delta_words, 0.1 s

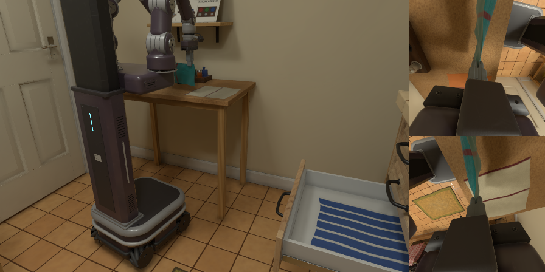R -81 222 1564, 0 100 0, 57 0 82, 2. L -233 219 1671, 1 100 1, -58 1 -82, 2. Base. Camera 1167, -1 38 92, 100 2 0

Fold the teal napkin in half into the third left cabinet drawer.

R right 0 tipaway 0 close 2 L right 1 tipaway 0 close 2 B472486456
